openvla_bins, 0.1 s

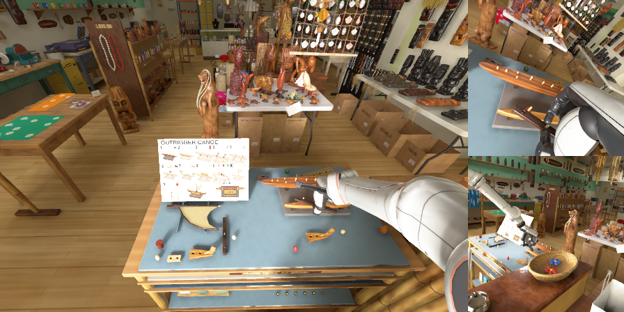R 331 203 765, -1 78 63, 41 -57 71, 1, tips 25 50 154, 27 82 157, 9 64 89, -14 60 80, -31 60 72. Base. Camera 758, 0 -78 -62

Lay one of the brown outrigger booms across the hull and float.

134 124 132 128 139 136 0 128 128 128 128 128 128 128 128 128 128 128 128 128 128 128 128 128 128
